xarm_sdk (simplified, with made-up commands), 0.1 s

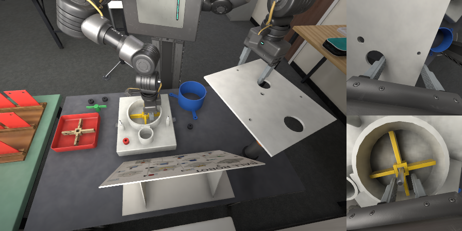R 490 29 68, 0 0 -100, -95 -30 0, 34. L 440 371 336, -1 0 -100, -81 -59 0, 82. Base. Camera 906 170 667, -58 -5 -81, -16 99 5
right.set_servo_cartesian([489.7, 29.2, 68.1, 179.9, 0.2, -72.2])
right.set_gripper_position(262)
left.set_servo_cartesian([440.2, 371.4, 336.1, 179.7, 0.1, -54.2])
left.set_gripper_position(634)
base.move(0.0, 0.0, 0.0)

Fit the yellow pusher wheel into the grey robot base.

right.set_servo_cartesian([489.2, 28.9, 68.4, 179.9, 0.2, -72.2])
right.set_gripper_position(360)
left.set_servo_cartesian([440.0, 371.1, 337.9, 180.5, -0.1, -54.2])
left.set_gripper_position(557)
